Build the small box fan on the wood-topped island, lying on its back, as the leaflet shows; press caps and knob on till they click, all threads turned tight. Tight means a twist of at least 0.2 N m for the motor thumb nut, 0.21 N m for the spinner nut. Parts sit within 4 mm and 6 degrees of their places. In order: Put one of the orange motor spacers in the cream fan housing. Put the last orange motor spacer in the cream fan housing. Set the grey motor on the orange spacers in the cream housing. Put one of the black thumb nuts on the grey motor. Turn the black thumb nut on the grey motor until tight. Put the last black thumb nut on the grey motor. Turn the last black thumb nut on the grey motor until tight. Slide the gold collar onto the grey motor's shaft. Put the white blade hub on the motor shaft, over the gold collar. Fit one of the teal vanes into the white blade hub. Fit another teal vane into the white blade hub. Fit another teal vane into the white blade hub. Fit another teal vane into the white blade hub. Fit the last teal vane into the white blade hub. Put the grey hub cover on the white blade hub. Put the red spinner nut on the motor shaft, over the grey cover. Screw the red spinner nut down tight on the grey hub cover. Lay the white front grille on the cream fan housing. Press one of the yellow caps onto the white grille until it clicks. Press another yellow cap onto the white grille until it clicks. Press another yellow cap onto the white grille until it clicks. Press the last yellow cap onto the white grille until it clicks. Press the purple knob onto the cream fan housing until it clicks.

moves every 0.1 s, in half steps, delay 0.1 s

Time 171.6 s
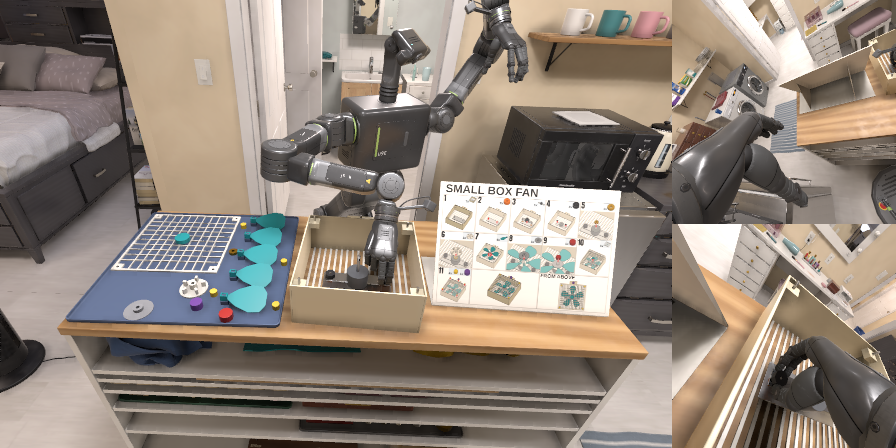C533 R537651423499600499481499402018t516530624i525564625m507564625r490542557l479542552e464596473 L626550540500600500460500592096t515512623i521394624m504394625r487393622l472396602e644540625

Rt500501500i500499500m500499500
Rt500499500i500501500m500501500
Rt500498500i500502500m500502500
Rt500498500i500502500m500502500
Rt500497500i500502500m500502500
Ri500503500m500503500
hold
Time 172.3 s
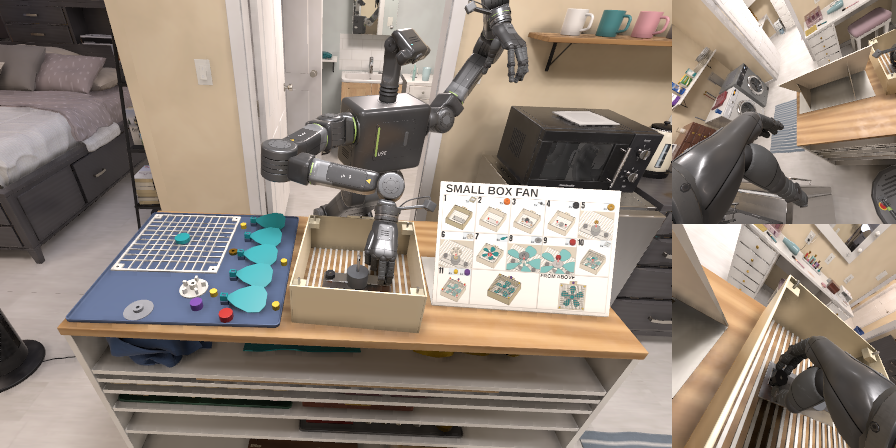C533 R536651423499600499481499402025t515527624i525567626m507567626r490542557l479542552e464596473 L626550540500600500460500592096t515512623i521394624m504394625r487393622l472396602e645540625

Rt500499500r500500502l500499502
Ri499500500r500498503l500498503
Rt500498501i499500500r500497504l500499502
Rr500498504l500500502
R499498502500482500500t500499500r500499503l500500502
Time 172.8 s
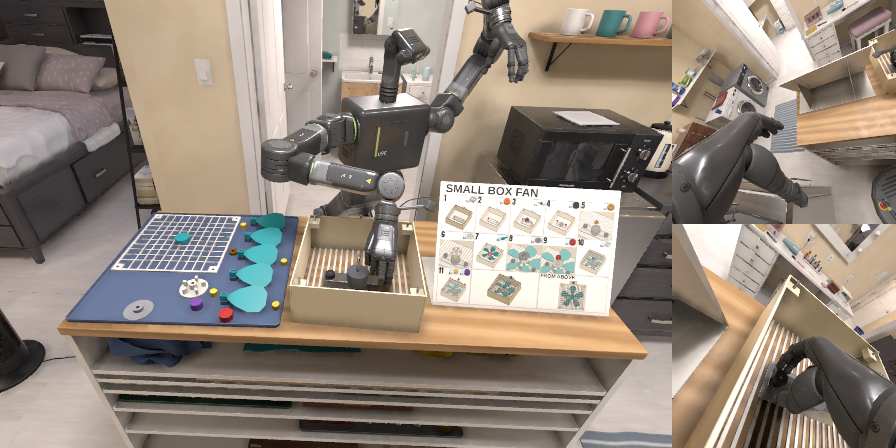C533 R537651423499600499481499402029t515525625i524569626m507569626r490540561l478540555e464596473 L626550540500600500460500592096t515512623i521394624m504394625r487393622l472396602e645540625

R499496502501440498500r500500502e464496517
R497494500501404498500r500500502l500500502
R494494500500394500500
R494498500500398500500l500500502e462498522
R497500500500406497500r500501501
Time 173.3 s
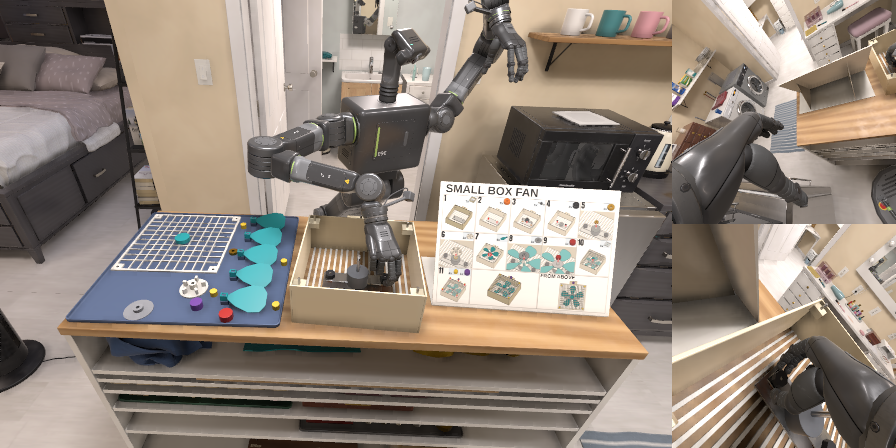C533 R537651423499600500539500408030t515525624i524569626m507569626r490539565l478540558e454597478 L626550540500600500460500592096t515512623i521394624m504394625r487393622l472396602e645540625

R498498499500410497500r500501501
R496500499500414497500l501499501
R496500499500416497500
R496500499500414497500e530508481
R497500500500410500500
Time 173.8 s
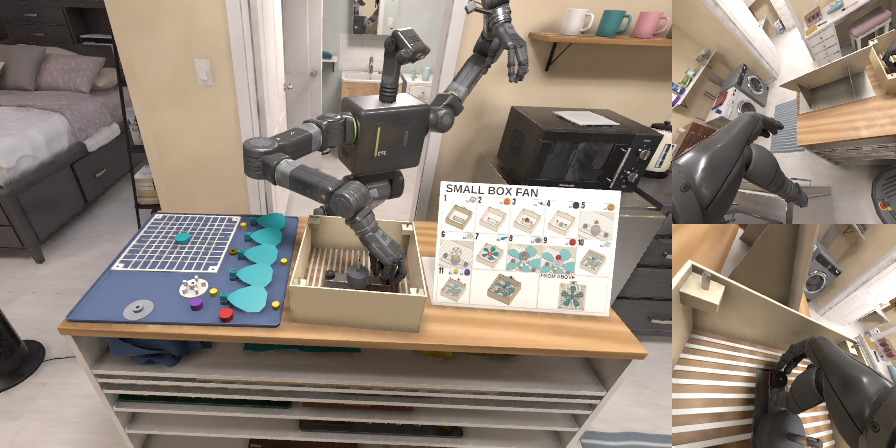C533 R537651423500600500591500458030t515525624i524569626m507569626r490540566l479539560e451598480 L626550540500600500460500592096t515512623i521394624m504394625r487393622l472396602e645540625

R497498500500400500500
R499498502500388500500
R499500502500380497500e619512450
R499500502500376500500
R499502502500376500500
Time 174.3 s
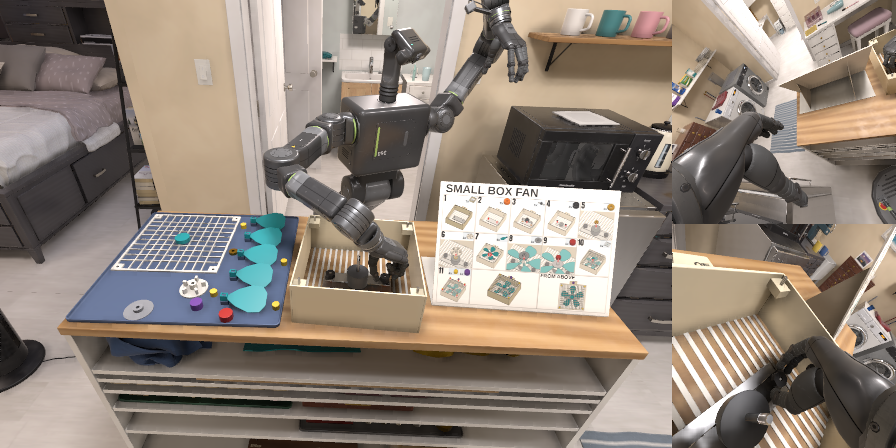C533 R537651423501600500590500543030t515524624i524569626m507569626r490540566l479539560e466602472 L626550540500600500460500592096t515512623i521394624m504394625r487393622l472396602e645540625

R499506502500376503500
R499504504502412501500
R498500506500456503500
hold
R492500503499498502500
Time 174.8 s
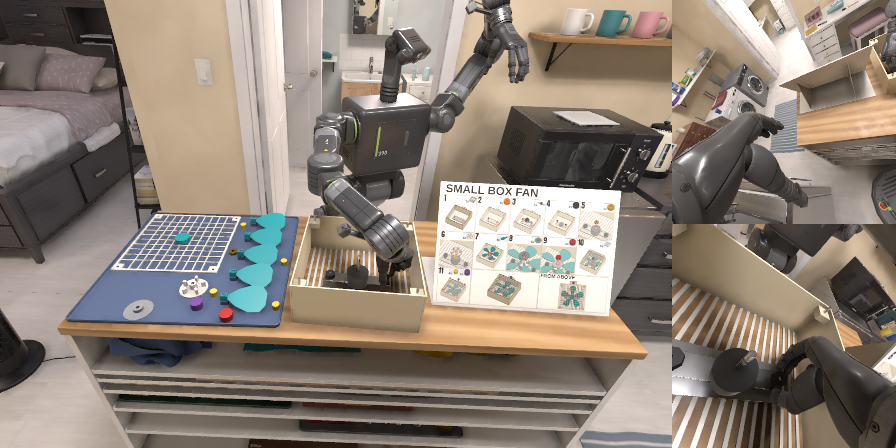C533 R537651423501600500541499591030t515524624i524569626m507569626r490540566l479539560e495602466 L626550540500600500460500592096t515512623i521394624m504394625r487393622l472396602e645540625

hold
hold
Rt500504500i500495500m500494500
Ri500494500
Rt500504500i500494499m500494499
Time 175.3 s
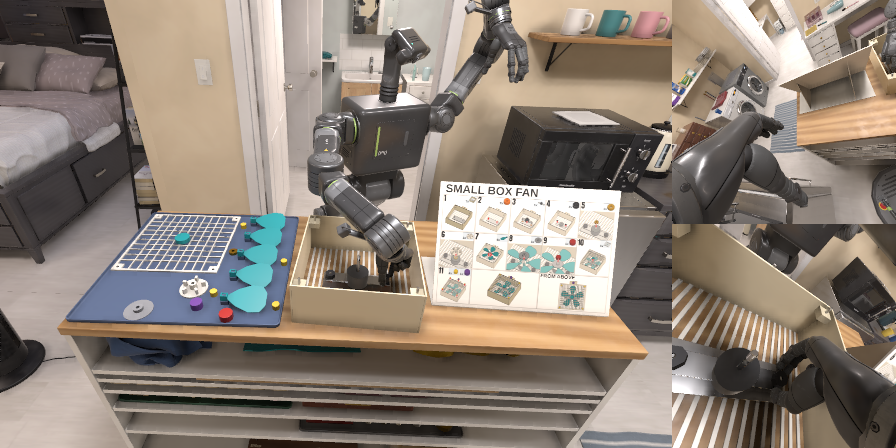C533 R537651422500600500540500592023t515527624i524565626m507565626r490540566l479539560e495602466 L626550540500600500460500592096t515512623i521394624m504394625r487393622l472396602e645540625

R497500503t500504500i500499499m500494499
R497500503t500504500i500499500m500497500
Rt500501500i499498500m500499500
Rt500505498i499495499m499497498r500500498l500500498
Rt500506498r500500497
Rt500507498i499494498m500495498r500500497l501500497
Ri499494499r500500497
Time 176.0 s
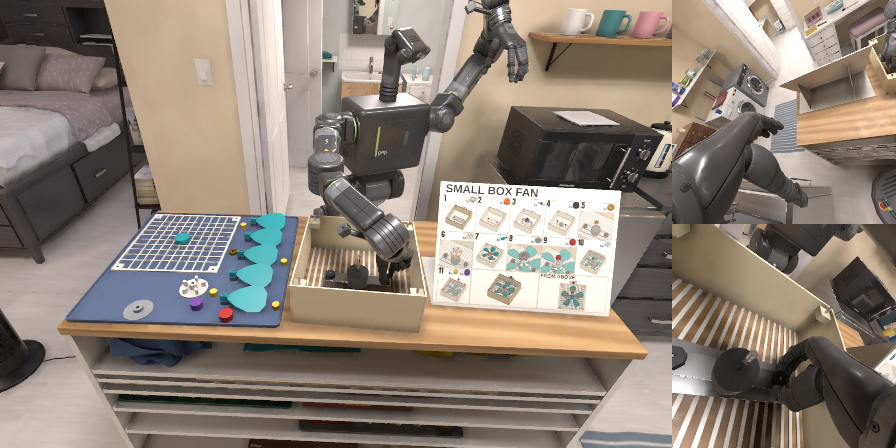C533 R537651422500600500540500592018t515530624i524564625m506562625r490540564l479539558e495602466 L626550540500600500460500592096t515512623i521394624m504394625r487393622l472396602e645540625

R497498503500518500500r500500497l501501498
R496500502500560500500r500500497l500500498e435500504
R496500502498600499500r500500497l500500498
R495500503498620499500
R495500503498624499500r500501498l500501498e368498536
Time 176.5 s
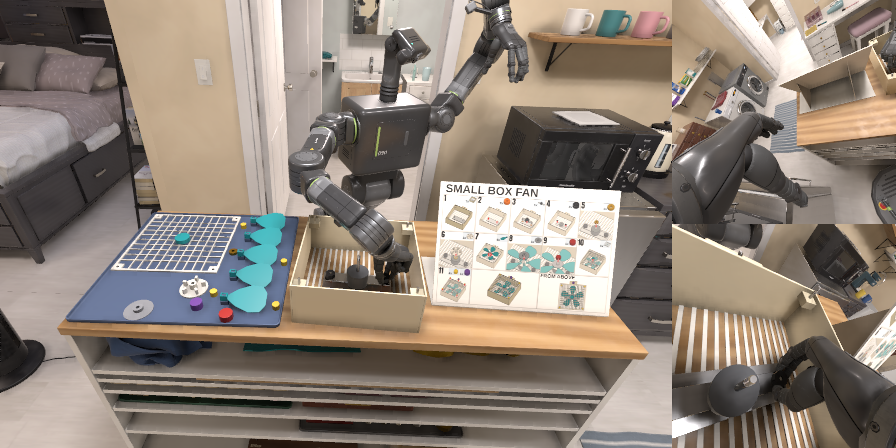C533 R537651422499600499575501566018t514530624i524563626m507562625r490540559l479539554e483602467 L626550540500600500460500592096t515512623i521394624m504394625r487393622l472396602e645540625

R496500502500624497500
R497500503500618497500e409476540
R496500505500606497500t502507499r499502499l500501499
R496500505498596499500e456464526
R496500505498588499500
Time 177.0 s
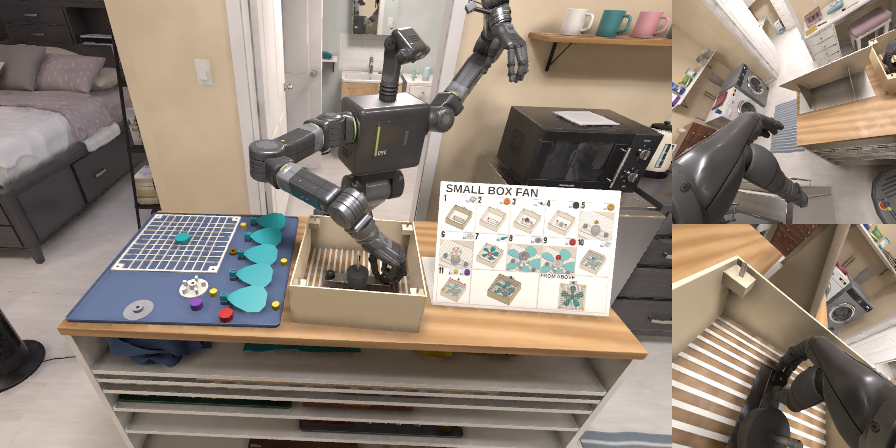C533 R537651422499600500597501477018t514530624i524563626m507562625r490542557l478541552e456599477 L626550540500600500460500592096t515512623i521394624m504394625r487393622l472396602e645540625

R498500506498584499500
R498502506498582499500
R498502506500584500500t504507498e512500492
R499502504500592500500e527524481
R499502504498600499500e544540472
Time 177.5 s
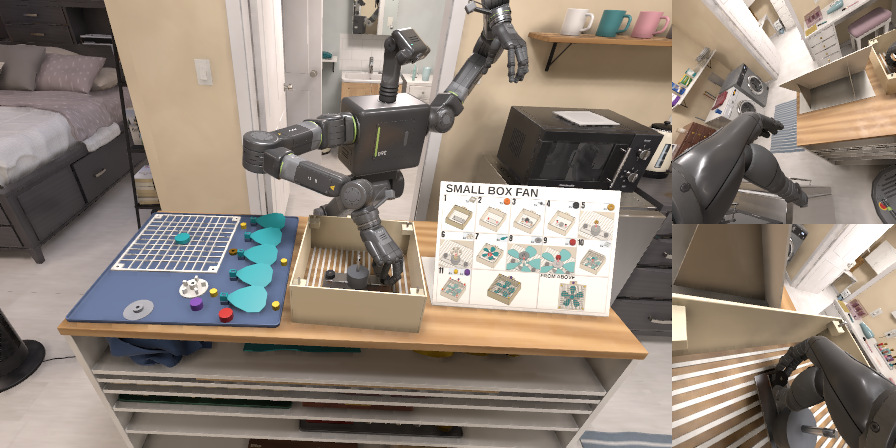C533 R536651423499600500560500420018t514530624i524564626m507563625r490542557l478541552e451594480 L626550540500600500460500592096t515512623i521394624m504394625r487393622l472396602e645540625

R499500504498612499500
R500500506500616500500
R502500504499586502500
R500500503499544502500
hold
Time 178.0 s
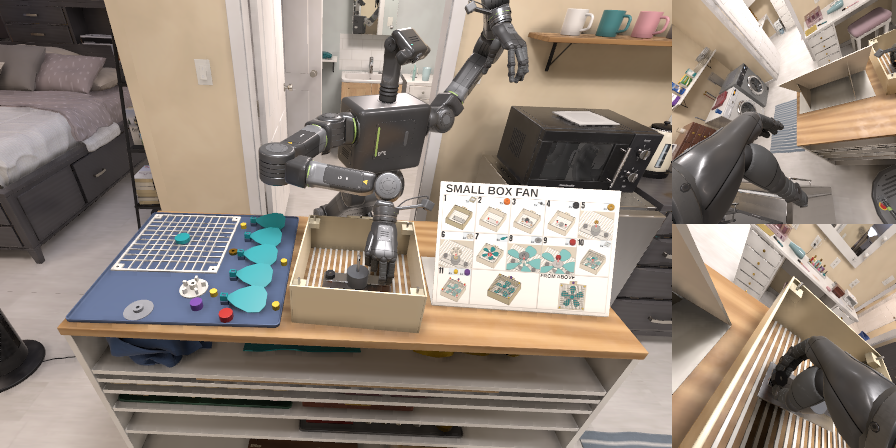C533 R536651423499600499483499401018t515530624i524564626m507562625r490542557l478541552e463599474 L626550540500600500460500592096t515512623i521394624m504394625r487393622l472396602e645540625

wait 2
R500500503t501504499i500496499m500497499
Rt500501500i500499500m500499500
Rt500499500i500501500m500501500
Rt500498500i500502500m500502500
Rt501498500i500502500m500502500
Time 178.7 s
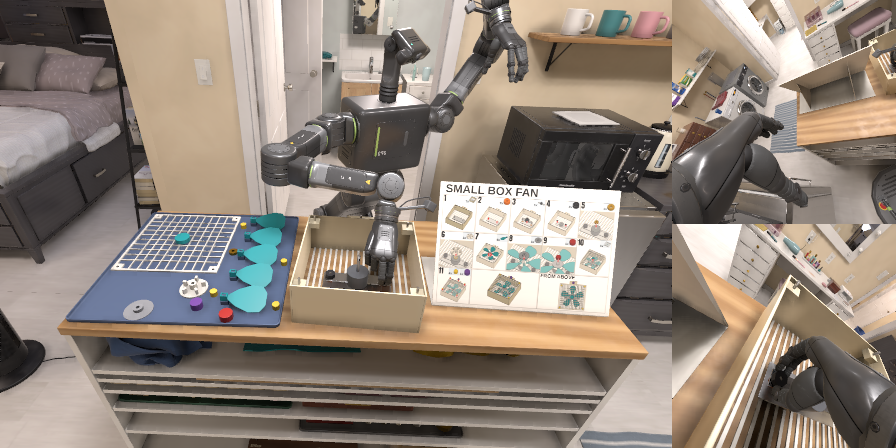C533 R537651423499600499481499402020t514529624i524565626m507564626r490542557l478541552e464599473 L626550540500600500460500592096t515512623i521394624m504394625r487393622l472396602e645540625

Rt501497500i500503500m500502500
Rt500497500i499504499m500505499r500500502l500500502
Rm500505499r500500504l500500503
Ri500501500l500499503
Rm500501500r500500503l500500503
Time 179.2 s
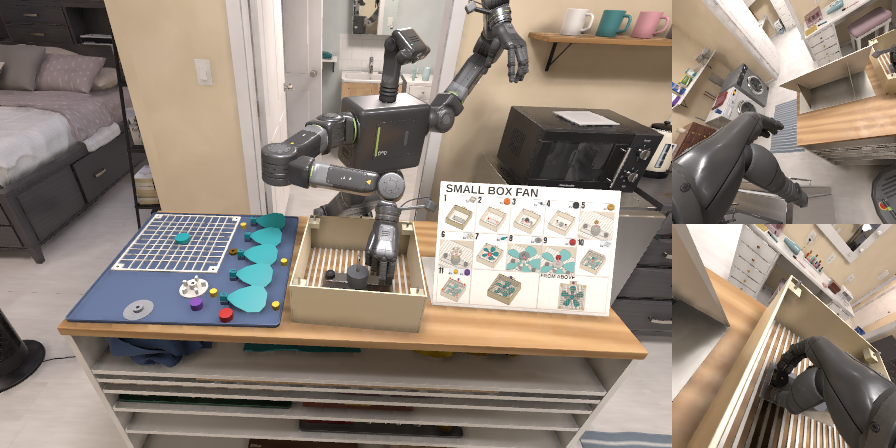C533 R537651423499600500482499402030t515525624i523570625m507570625r490542560l478541555e464599473 L626550540500600500460500592096t515512623i521394624m504394625r487393622l472396602e645540625

Rm500499500r500498504l501498503
Rr500498504l501498503
R496498502500484500500r500499503l501499503
R497496500500440500500r500500502
R497494500500404500500
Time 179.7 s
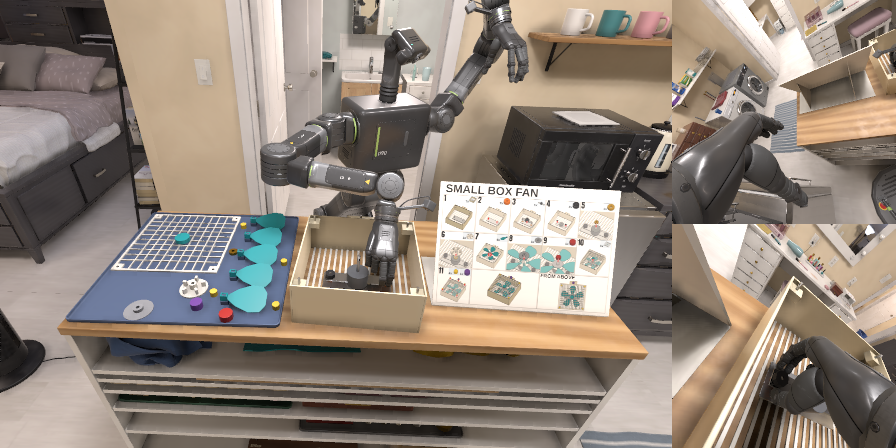C533 R537651423499600500489500401029t515525624i524569626m507569625r490540565l479539559e464599473 L626550540500600500460500592096t515512623i521394624m504394625r487393622l472396602e645540625

R494496500500392500500e445494529
R496498502501396498500
R497498500500402497500
R497498500500408497500e489502506
R496498499500412497500
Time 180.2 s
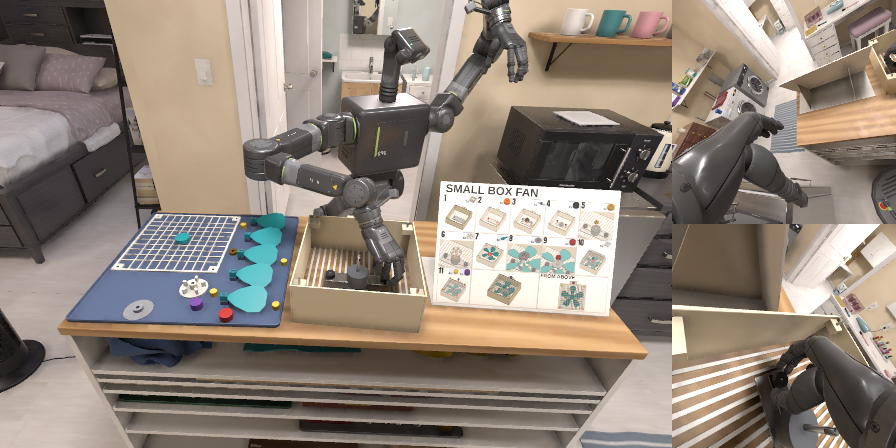C533 R537651423499600500567501426029t515525624i524569626m507569625r490541566l479539560e451599480 L626550540500600500460500592096t515512623i521394624m504394625r487393622l472396602e645540625

R496498499500412497500
R497498500500412497500e535512478
R497500500500408500500
R498500499500398500500
R499502502501386498500e600514452
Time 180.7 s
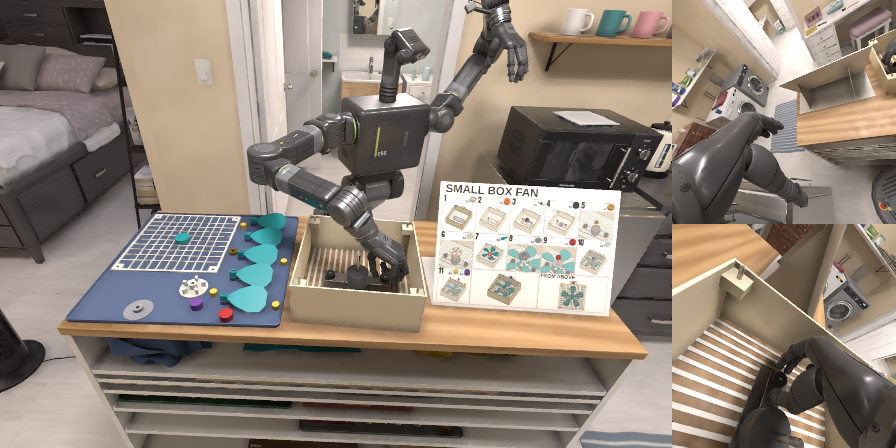C533 R536651423499600499599501490029t515525624i524569626m507569625r490541566l479539560e454601478 L626550540500600500460500592096t515512623i521394624m504394625r487393622l472396602e645540625

R499500502501378498500
R499498502500376500500
R499502502500376500500
R499506502500382500500
R499504504502420501500
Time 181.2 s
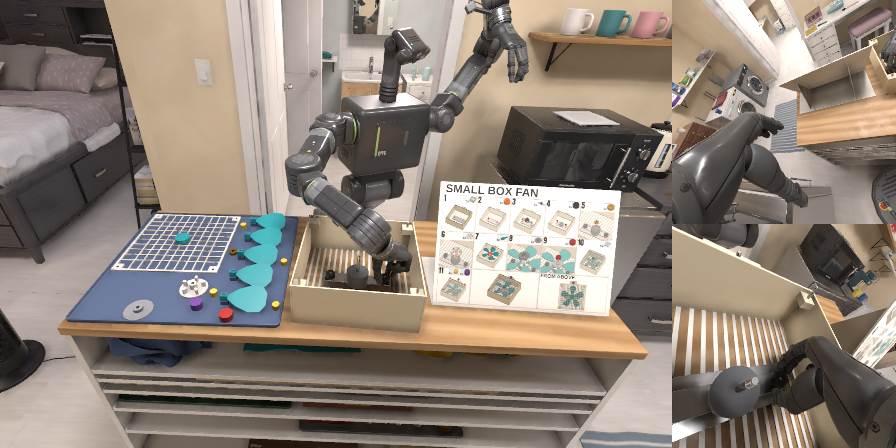C533 R537651422501600500562499578029t515525624i524569626m507569625r490541566l479539560e481603468 L626550540500600500460500592096t515512623i521394624m504394625r487393622l472396602e645540625

R496500505500462503500
hold
hold
hold
hold
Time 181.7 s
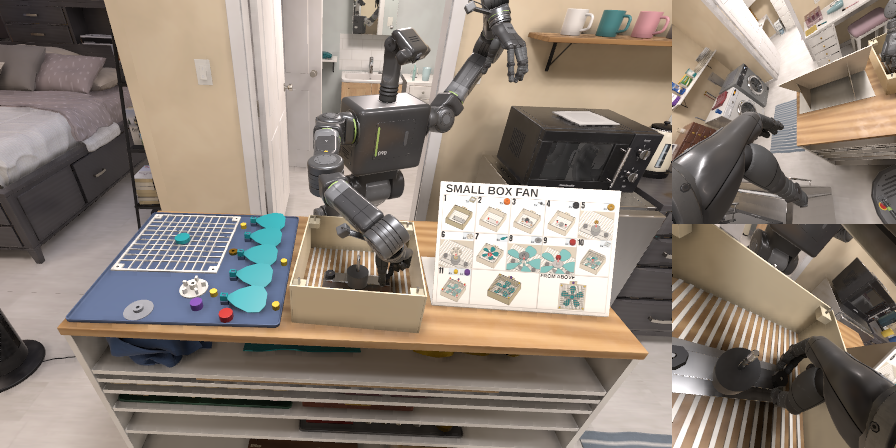C533 R537651422500600501540499592029t515525624i524569626m507569625r490541566l479539560e496603466 L626550540500600500460500592096t515512623i521394624m504394625r487393622l472396602e645540625

R499500504t500502500i500495499m500498500
Rt500504500i500493499m500496500
R496498505m500496500
Rt500504500i500496500m500496500
Rt500499500i500501500m500496500
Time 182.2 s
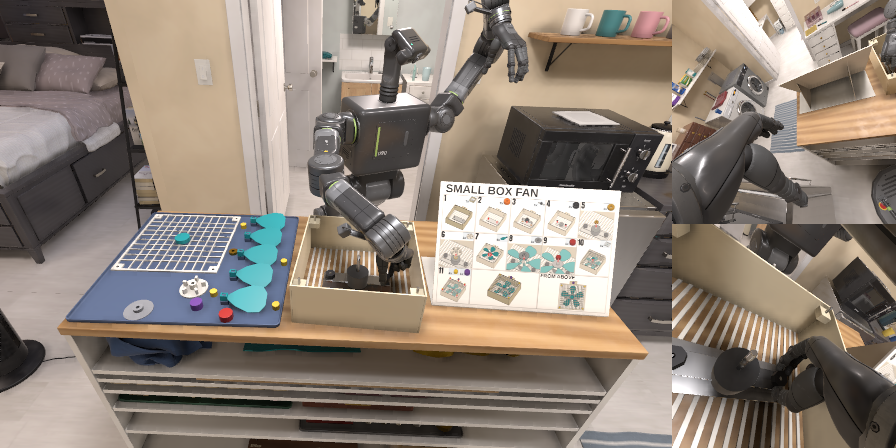C533 R537651422500600500540500592022t515528624i524564625m507565625r490541566l479539560e496603466 L626550540500600500460500592096t515512623i521394624m504394625r487393622l472396602e645540625

Rm500496500
Rt500502500i499498500m499500500
Rt501507499i499495499m499498499r500500498l500500498
Rt501505499i499496499m500499499r500500497
Rm500498499r500500497l500500497
R497500503500508500500t500504499r500500497
R497500503500546500500i500496499l501501498e452500503
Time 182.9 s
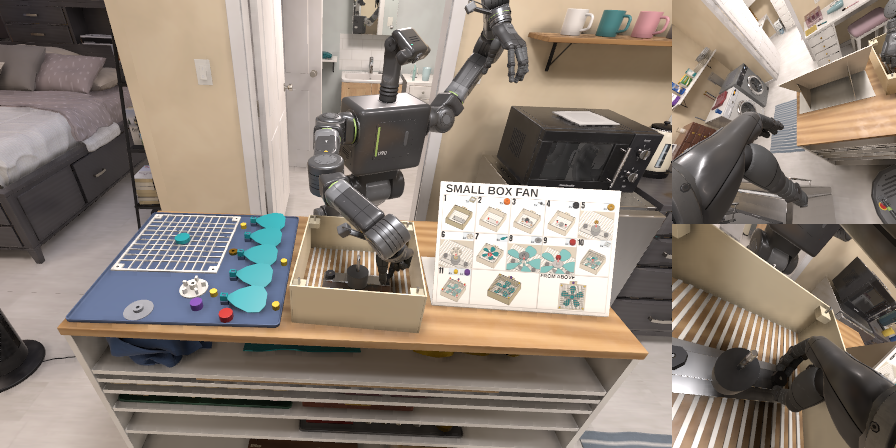C533 R537651422500600500540500592020t515529624i523564625m506564625r490540563l478539557e496603466 L626550540500600500460500592096t515512623i521394624m504394625r487393622l472396602e645540625

R497500503498590499500t500505499r500501498l501501498
R495500503498618499500r500501498
R495500503498624499500t501506499i499496499m500497499r500501498l500501498e363504534
R497500503500624497500t502507499r500501498
R497500503500620497500r500501498l500500498e399482542
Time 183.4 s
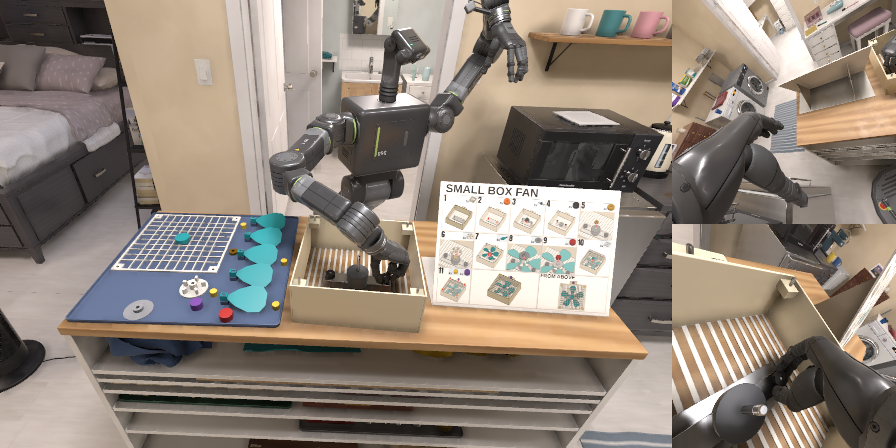C533 R537651422499600499596501527019t514529624i524563625m506564625r490542559l479541554e465603473 L626550540500600500460500592096t515512623i521394624m504394625r487393622l472396602e645540625

R497500503500610497500i499496499l500500499
R497500503500598497500e449468527
R499500504498590499500
R499500504498586499500
R499502504498584499500
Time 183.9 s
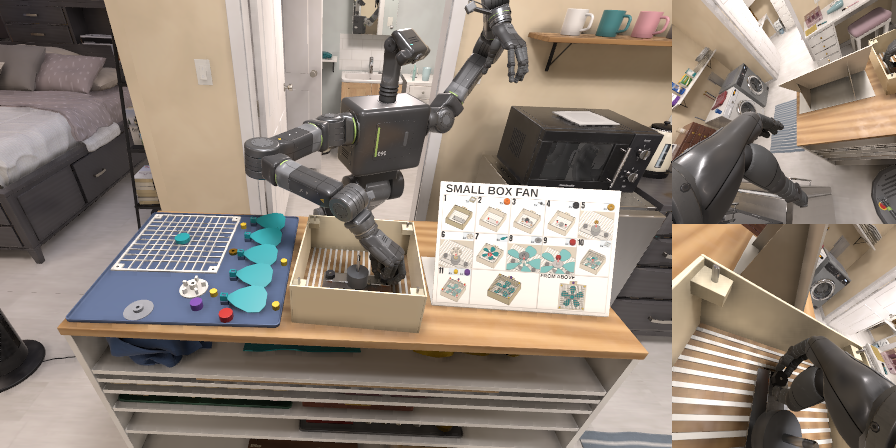C533 R537651423499600500585501447019t514529624i524563625m506564625r490542558l478541553e451597480 L626550540500600500460500592096t515512623i521394624m504394625r487393622l472396602e645540625

R497502503498584499500e511500494
R497500503499590502500e526524483
R497502503499600502500
R499502502499610502500
R499500502499618502500
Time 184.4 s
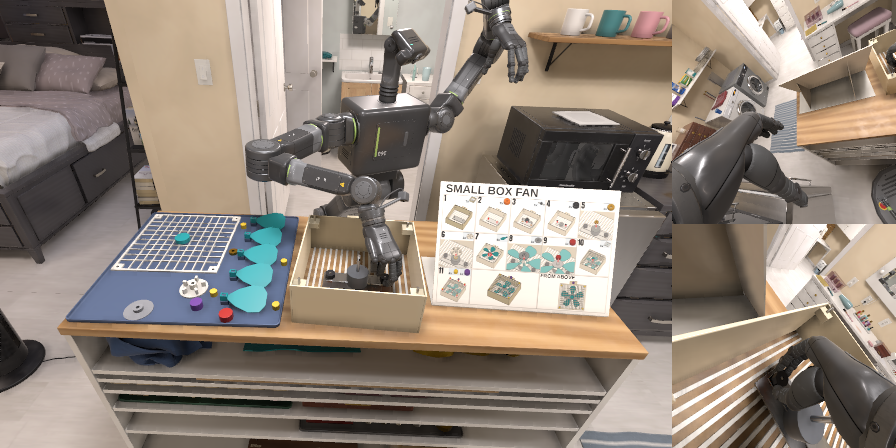C533 R537652423500600500533500406018t514530624i524563625m506565625r490542558l478541553e453599479 L626550540500600500460500592096t515512623i521394624m504394625r487393622l472396602e645540625

R497500503497596500500
R497500503497552500500
R497500503499518502500
hold
hold
